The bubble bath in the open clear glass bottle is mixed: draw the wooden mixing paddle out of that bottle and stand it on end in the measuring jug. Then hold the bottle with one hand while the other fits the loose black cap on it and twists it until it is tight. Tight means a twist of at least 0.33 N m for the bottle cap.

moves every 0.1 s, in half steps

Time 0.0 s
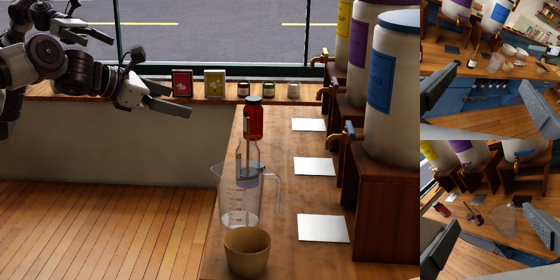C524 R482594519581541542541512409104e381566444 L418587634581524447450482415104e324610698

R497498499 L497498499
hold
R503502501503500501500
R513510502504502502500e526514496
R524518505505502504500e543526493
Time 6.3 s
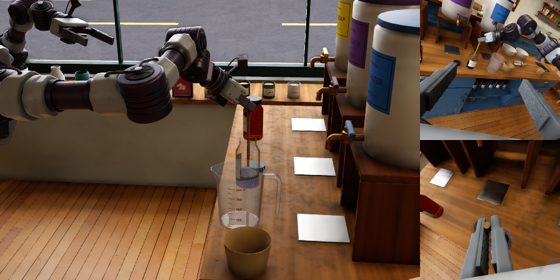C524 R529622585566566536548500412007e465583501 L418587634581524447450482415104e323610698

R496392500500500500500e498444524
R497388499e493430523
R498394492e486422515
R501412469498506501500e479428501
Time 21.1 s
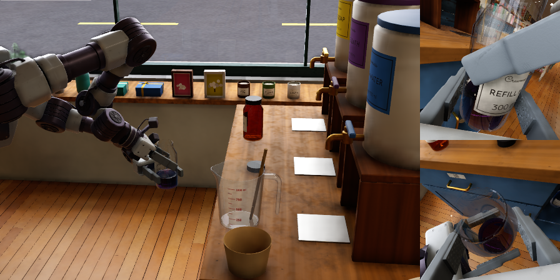C524 R469672604571565528537500407071e447576585 L468680596555500417417499445068e369650653

L497496499
hold
hold
hold
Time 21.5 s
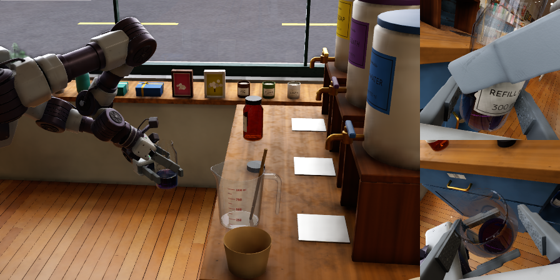C524 R469672604571565528537500407087e448576585 L468680596555500417417500445068e369650653

R496492498e497490499
R499478498e492466498
R501456502499500503500e497440479
R504434502498500504500e509418453
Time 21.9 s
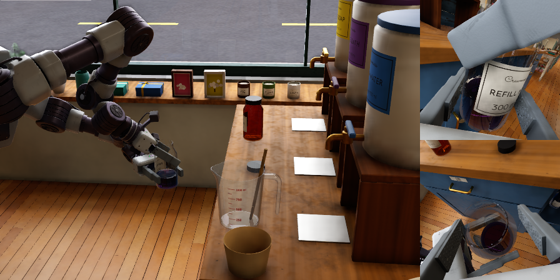C524 R470668604571565528537500407087e446569584 L469680596555500417417500445068e369650654

R514424501497502506500e533420413
R528426500495502512500e550434375
R548436499496502516500e557452353
R570452500494502522500e562494345
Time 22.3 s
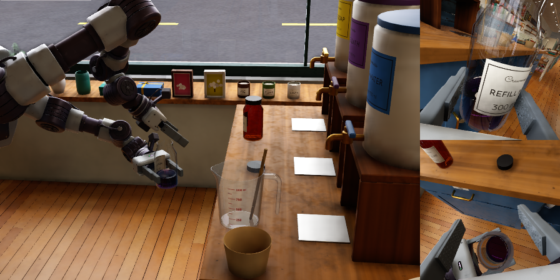C524 R478652605564573524535500406087e454553562 L468680596555500417417500445068e369650653

R584474501493504523500e560534365
R591494500493504523500e547556403
R592514499492504521487e532556444
R591530500493502520500e520548479
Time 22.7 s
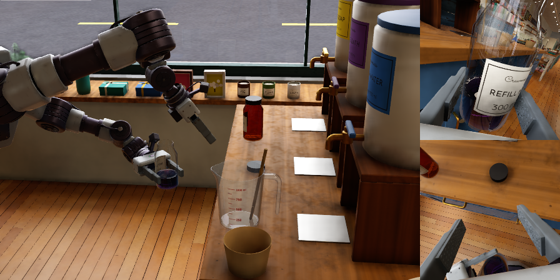C524 R499652605551584518532500405082e463562540 L469680596555500417417500445068e369650653

R589540501492502518500e515548505
R591544500494502517500e515560521
R586546500494502517500e509560539
R581544499493504516500
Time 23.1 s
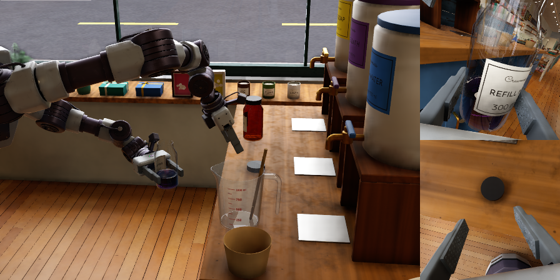C524 R518662605539591513530501405074e466573543 L469680596555500417417500445068e369650654

R564534502494502513500
R544524504496502509500
R522512501
R504504500
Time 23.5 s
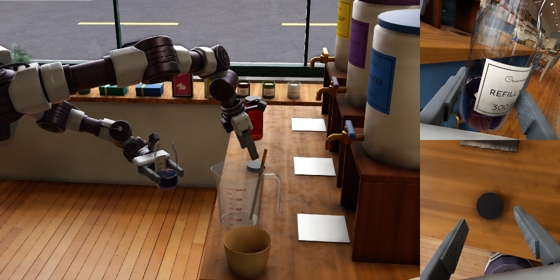C524 R527666605533594510529500404074e465579553 L469680596555500417417500445068e369650654

R499500498499500498500
hold
R496498500
hold
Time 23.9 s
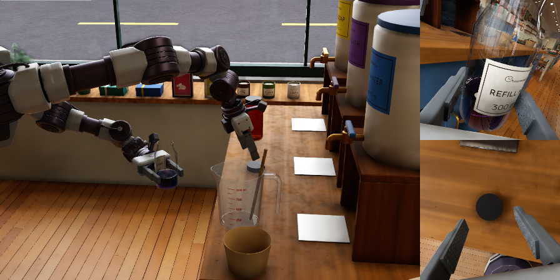C524 R528667605533594510529500404074e465580554 L469680596555500417417500445068e369650654

hold
R492496502
hold
R494496501
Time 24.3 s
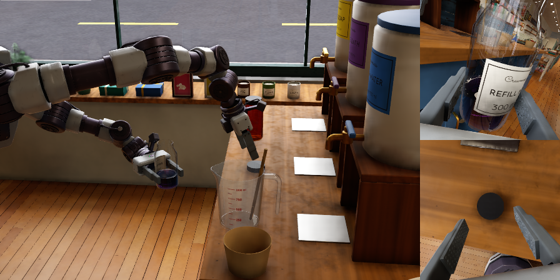C524 R527666606533594510529500404074e465580554 L469680596555500417417500445068e369650654

hold
hold
R500506500500500500492
R503518501
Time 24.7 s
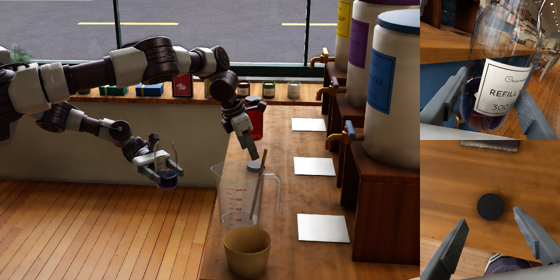C524 R528667606533594510529500404074e465580554 L469680596555500417417500445068e369650654

R508536502
R513546502
R513544502
R509534504
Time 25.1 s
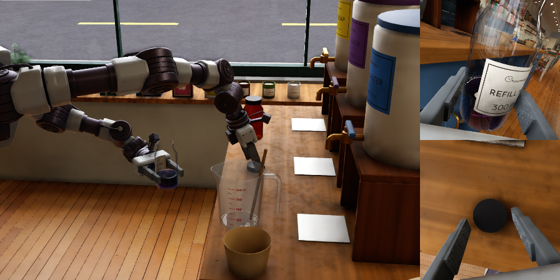C524 R531677606533594510529500404066e464588559 L469680596555500417417500445068e369650654

R504520500500500500500
R500510500
hold
hold
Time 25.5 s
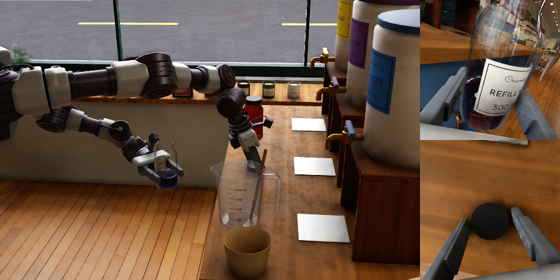C524 R532680607533594510529500404066e463592562 L469680596555500417417500445068e369650654

hold
R495498499500500500460
R495498499500500500460
R494498497500500500460
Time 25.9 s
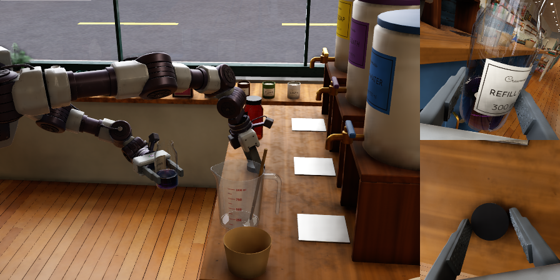C524 R533680607532594510529500404057e463592562 L469680596555500417417500445068e369650654

R494496497499500498460
R495496499499500498460
R495496499500500500490
R495498499500500500490
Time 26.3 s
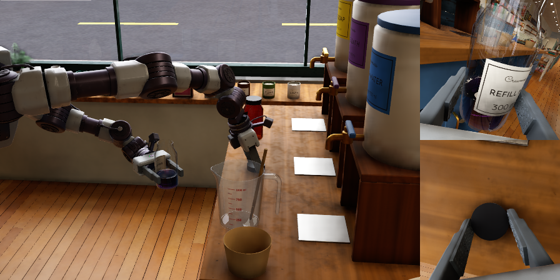C524 R533680607533594510529500404053e463592562 L469680596555500417417500445068e369650654

R495498499500500500490
hold
hold
hold
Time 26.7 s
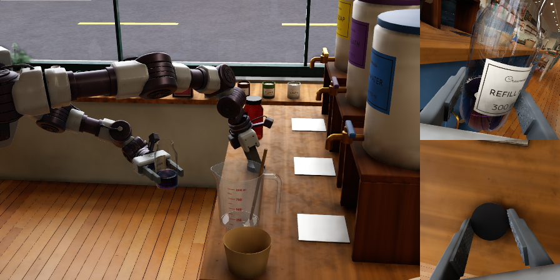C524 R533680607533594510529500404053e463592562 L469680596555500417417500445068e369650654

hold
hold
hold
R494496497
